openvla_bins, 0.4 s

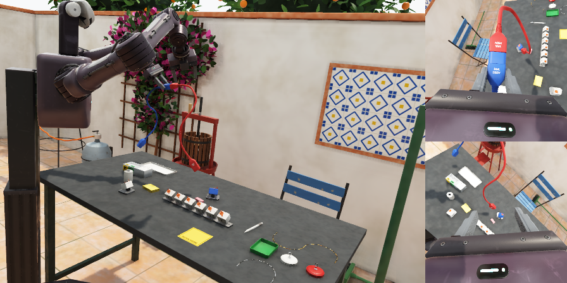R -116 -274 1396, 6 59 81, 97 -23 10, 75. L -255 -299 1763, 66 75 4, -45 44 -77, 33. Base. Camera 660, 11 -97 -23

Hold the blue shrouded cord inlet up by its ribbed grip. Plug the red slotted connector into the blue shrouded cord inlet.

128 128 127 128 128 128 173 111 132 179 123 75 109 0 128 128 128
